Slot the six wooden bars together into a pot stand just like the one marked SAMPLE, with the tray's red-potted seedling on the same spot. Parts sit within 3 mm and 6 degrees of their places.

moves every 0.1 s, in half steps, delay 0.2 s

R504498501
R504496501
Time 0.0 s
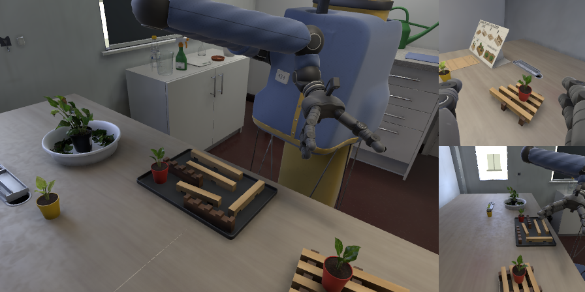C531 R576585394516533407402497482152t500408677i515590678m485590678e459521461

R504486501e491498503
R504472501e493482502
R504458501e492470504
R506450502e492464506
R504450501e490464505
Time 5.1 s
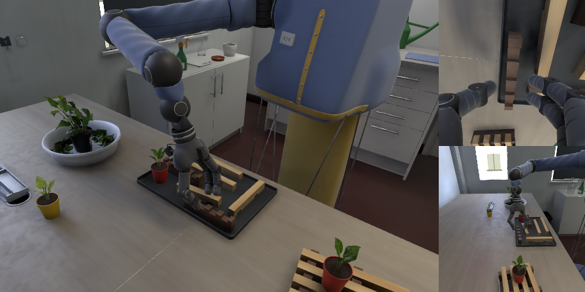C531 R495637407529595485555496583049t500463676i515535678m485535678e417545512

hold
R504496499
R506494500e500492500
hold
hold
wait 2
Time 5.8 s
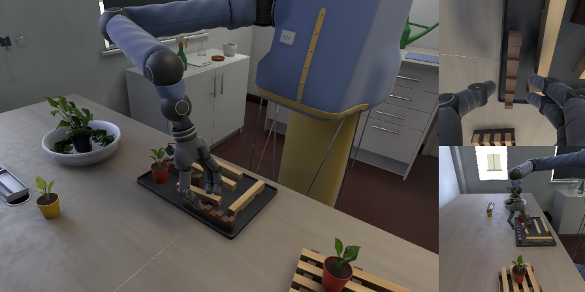C531 R496637407528595485555497583050t500463676i515535678m485535678e417544512

R500520500t500505500i500495500m500495500
R500542500501502503500
R500544500t500505500i500495500m500495500
R502534501t500505500i500495500m500495500
R504522501t500505500i500495500m500495500
R504510501t500505500i500495500m500495500
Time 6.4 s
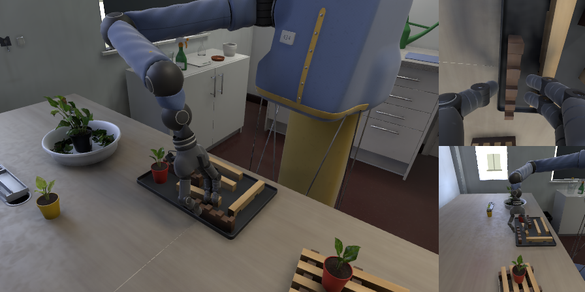C531 R495644407527595486556496583041t500468676i515531678m485531678e418548512

Rt500505500i500495500m500495500
Rt500505500i500495500m500495500
Rt500505500i500495500m500495500
Rt500505500i500495500m500495500
Rt500499500i500495500m500495500
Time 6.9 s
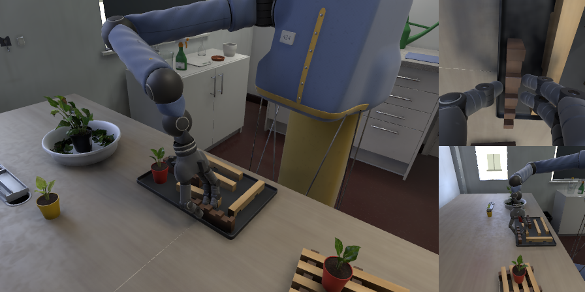C531 R496647407527595485556497583026t500475676i515524678m485524678e419550512

Rt500499500i500495500m500495500
Ri500495500m500495500
Ri500495500m500495500
Ri500495500m500498500
Rt500506498i500497498m500496498
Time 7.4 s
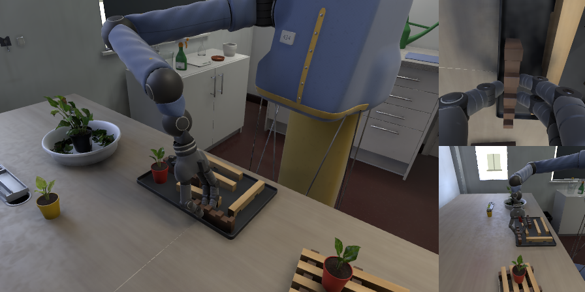C531 R496647407527595485556497583019t500476677i515517678m485517678e419550512

R503496499t500518493i500489495m500488495
R503486499t500529487i500481491m500480491
R499470497500506500500t500531485i500478490m500477490
R489452494500522500500i500477489m500477489
R478442489500540500500
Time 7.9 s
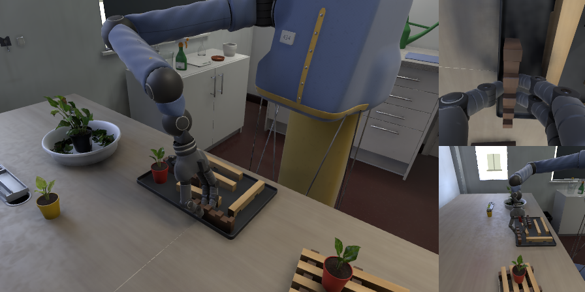C531 R495646407527595485556497583014t500478676i515515677m485515678e418549512

R469454484500554500500
R464472482502562501500e492492518
R462486480502566501500
R463492478500566500500
R464498480500566500500
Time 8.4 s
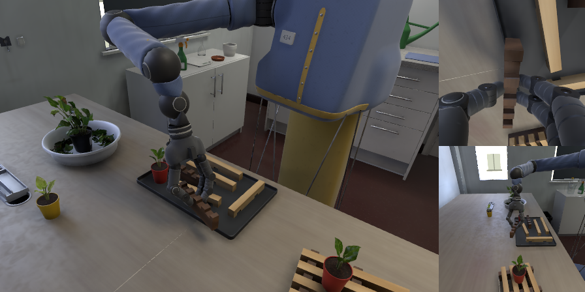C531 R488635403520595476584496554014t500479676i515515677m485515677e416546516

R462498480499566502500e504494489
R464498480501566503500e504462476
R465498478502566501500e509456465
R465502478500568500500e513450460
R464510480499566502500e516460457
